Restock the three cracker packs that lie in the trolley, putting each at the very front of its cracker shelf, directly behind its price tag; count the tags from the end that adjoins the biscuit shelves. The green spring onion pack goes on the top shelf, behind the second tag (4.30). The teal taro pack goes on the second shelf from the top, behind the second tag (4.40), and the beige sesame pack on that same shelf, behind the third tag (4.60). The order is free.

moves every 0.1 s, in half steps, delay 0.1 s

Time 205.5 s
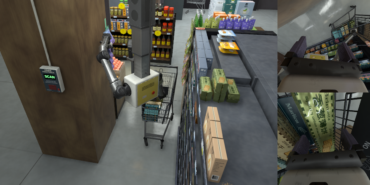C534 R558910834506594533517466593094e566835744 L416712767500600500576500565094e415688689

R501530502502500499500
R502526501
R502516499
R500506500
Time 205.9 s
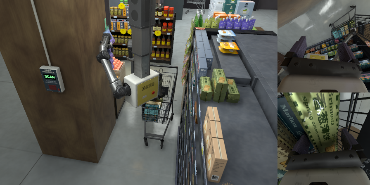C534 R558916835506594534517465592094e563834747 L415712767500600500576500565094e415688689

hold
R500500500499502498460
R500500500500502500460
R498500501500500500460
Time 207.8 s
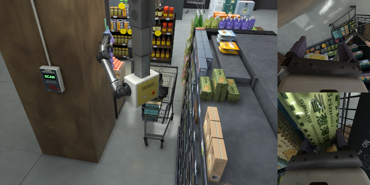C534 R559906834506594533517466593063e566835744 L415712767500600500576500565094e415688689

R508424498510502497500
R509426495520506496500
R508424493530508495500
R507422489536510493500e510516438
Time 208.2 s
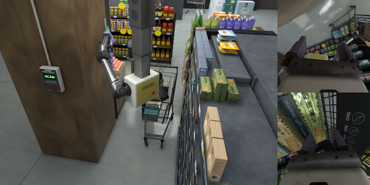C534 R561890834509590542518457588051e573836737 L415712767500600500576500565094e415688689

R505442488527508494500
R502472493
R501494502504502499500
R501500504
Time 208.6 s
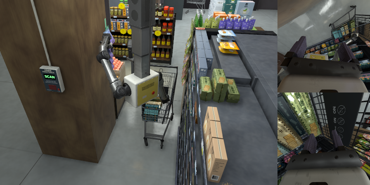C534 R561880832514582555520443580047e574838727 L415712767500600500576500565094e415688689

hold
hold
R502510501494498502508
R506518506486498502519
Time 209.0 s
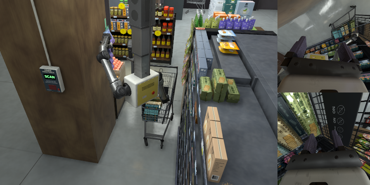C534 R562880832514582555521443580047e574838727 L415712767500600500576500565094e415688689

R509524510480496504500
R509528510478496505531
R509532508476496505500
R511534507476496505529
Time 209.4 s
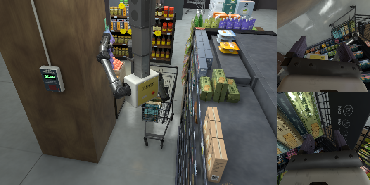C534 R563886834510589543520455587064e575836733 L416712767500600500576500565094e415688689

R511532509476496505500
R511530507476496505517
R508524506480496504500
R506518505487496504500
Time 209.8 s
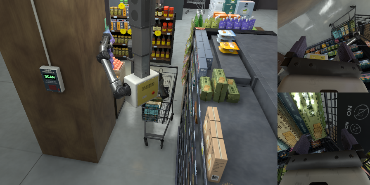C534 R565892836506596528519471594094e575833742 L415712767500600500576500565094e415688689

hold
R500502500498500501500
hold
hold
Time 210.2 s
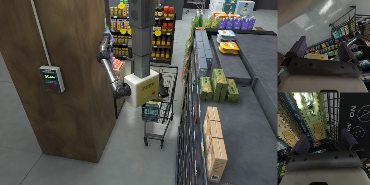C534 R566894836504597524518476595094e574832746 L416712767500600500576500565094e415688689

R485514498504500499500
R472528498510500497500
R461540495514500498500
R461542495514500498500
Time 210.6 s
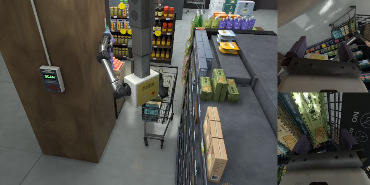C534 R562898836506596528517471594094e572833745 L416712767500600500576500565094e415688689

R474542497
R487536500504500499500
R498534501
R499534498
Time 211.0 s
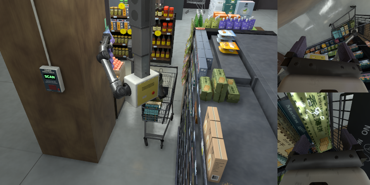C534 R557906835506594533517466593094e567835744 L415712767500600500576500565094e415688689

R499536498
R500534500
R501532502
R501528502
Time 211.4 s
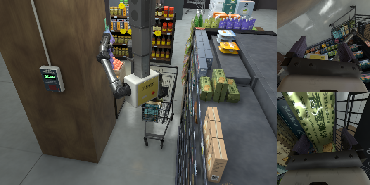C534 R557913835506594533517466593094e564834746 L415712767500600500576500565094e415688689

R500518500
hold
hold
R502500499500500500460
R500500500500500500460
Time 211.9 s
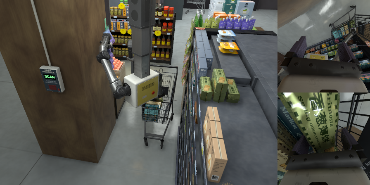C534 R557916835506594533517466593094e562834749 L415712767500600500576500565094e415688689

R500500500500500500460
hold
hold
R500500500500500500460
hold
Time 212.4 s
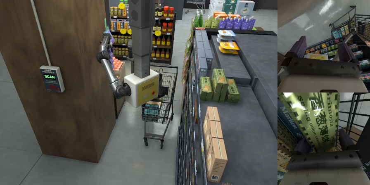C534 R557916835506594533517466593078e562834749 L415712767500600500576500565094e415688689

hold
hold
hold
hold
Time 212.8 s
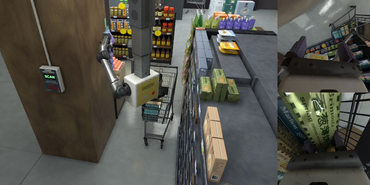C534 R557917835506594533517466593050e562834749 L415712767500600500576500565094e415688689

hold
hold
hold
R501496502
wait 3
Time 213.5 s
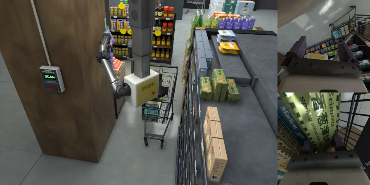C534 R557916835506594533517466593050e562834749 L415712767500600500576500565094e415688689

R504474499
R506448498502500501500
R510430499e531508463
R510424499
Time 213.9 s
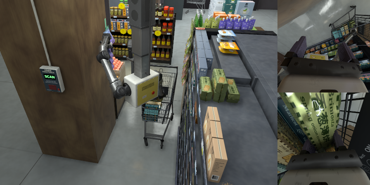C534 R558910835506594534517465592050e565835746 L415712767500600500576500565094e415688689

R506420500504502499500
R506422498510502497500
R509426495520506496500
R508426493530510495500
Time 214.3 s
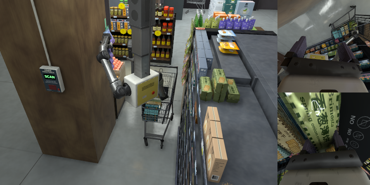C534 R560894835508592538518461590050e571835739 L415712767500600500576500565094e415688689

R507424489536512495500e508516437
R506420486536512495500e501518435
R509416481536514493500
R508412479537516491500
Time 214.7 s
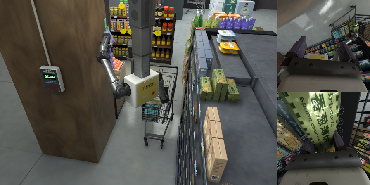C534 R561877832515580558523440576050e574838727 L415712767500600500576500565094e415688689

R505408475536516489500
R500406473534516489500
R498400471532518490500
R493394471532520490500e453514462
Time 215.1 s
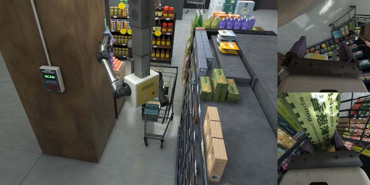C534 R562858826527562574526422556050e572841715 L415712767500600500576500565094e415688689

R484390469530522489500
R474390470528522489500
R468390472524520489500
R465392475520518490500
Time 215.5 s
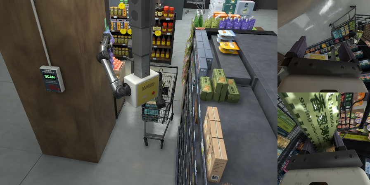C534 R559836819543544579527410535050e562844709 L415712767500600500576500565094e415688689

R459390477518518490500
R458390477518518490500
R458390477516516491500
R458390479515514493500
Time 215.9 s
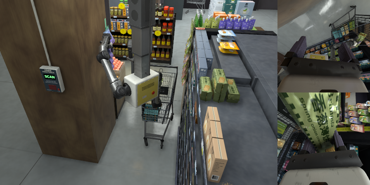C534 R551814814555530578525405520050e549845713 L415712767500600500576500565094e415688689

R461390481511514495500
R463390482508514493500
R466388483508514493500
R468386485508512493500e437472580
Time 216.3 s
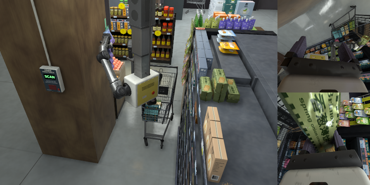C534 R543791809564523574522403511050e535843724 L415712767500600500576500565094e415688689

R472388484509512495500e438464584
R474386483507512496500e434454585
R475386480505510496500e430446584
R478386482505508494500e432436584
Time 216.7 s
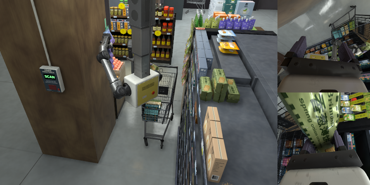C534 R537768805571517569520402504050e521836741 L416712767500600500576500565094e415688689

R480386481505508494500e435428581
R483384480503510497500e434418579
R485384479503508497500e437410574
R488386481503506497500e424404553
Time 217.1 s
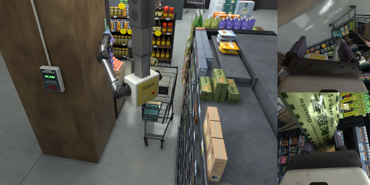C534 R533744801575515564518402501050e507821758 L416712767500600500576500565094e415688689

R490386480501506496500e414398535
R490384476501506496500
R492384475501506496500
R497384476
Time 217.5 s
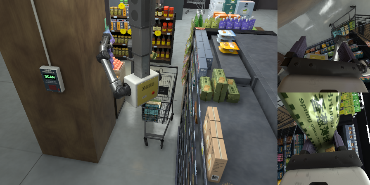C534 R531721796578513561516401500050e491800768 L415712767500600500576500565094e415688689

R499386475499504498500e467384535
R498386473499504496500e476386530
R500386473499504496500
R502386472499502496500
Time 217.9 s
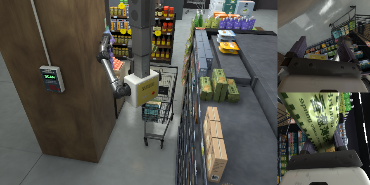C534 R531698791580512559515401501050e484775775 L415712767500600500576500565094e415688689

R502386472497502497500
R504388472497502497500
R505386469497502497500e499386496
R505390469497502497500e506388492
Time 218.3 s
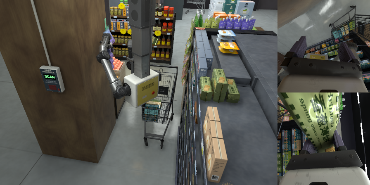C534 R531674785581513557513401503050e480750775 L415712767500600500576500565094e415688689

R505394469496502495500e509396487
R506400471
R505422475499500496500
R505444482
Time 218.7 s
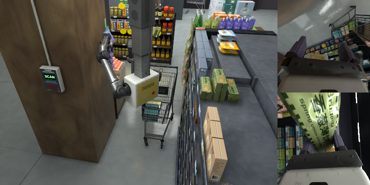C534 R532653779582513556511401506050e481728772 L415712767500600500576500565094e415688689

R501472491
R501488498
hold
hold
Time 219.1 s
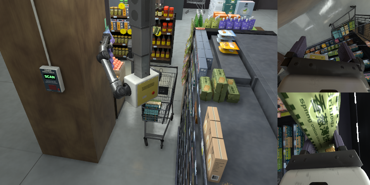C534 R533648777582512556511401506050e482721770 L415712767500600500576500565094e415688689

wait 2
R500502500
hold
R498500501
hold
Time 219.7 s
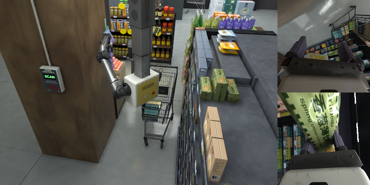C534 R533648777582512556511401506050e482721770 L415712767500600500576500565094e415688689

hold
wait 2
B500501500
B498503498
R500500500 B494506496
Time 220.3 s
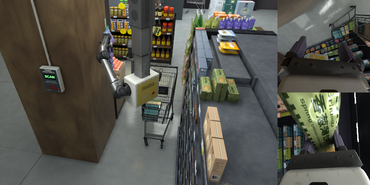C534 R533648777582512556511401506050e482721770 L415712767500600500576500565094e415688689

B491511493
B489515491
B486518488
B482521486
